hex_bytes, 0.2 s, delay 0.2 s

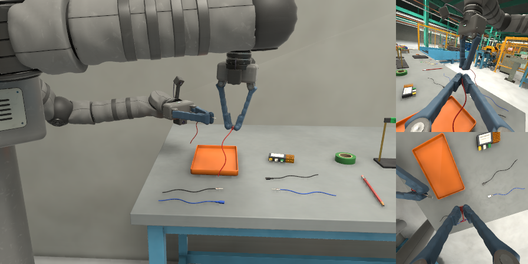R 95 243 866, -4 100 2, 95 5 -30, 7. L 30 248 954, 66 0 -75, -75 0 -66, 0. Camera 406, 0 29 96, 100 0 0

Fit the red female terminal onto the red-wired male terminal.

8567E97E98197D2518FFF800800800800800800FFF
